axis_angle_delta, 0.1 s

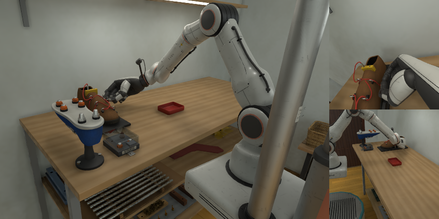R 723 226 67, -12 81 -57, 99 10 -7, 0, tips 24 57 154, 26 75 156, 9 62 96, -14 59 86, -30 57 78. Base. Camera -253 597 445, 75 -55 -37, -58 -82 4

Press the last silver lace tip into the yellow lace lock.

position: 0.0 0.0 -0.1; thumb: 0.0 0.1 0.0; index: 0.0 0.0 -0.1; middle: 0.0 0.0 0.0; ring: 0.0 -0.1 0.1; little: 0.1 0.0 0.0
base: 0.0 0.0 0.0
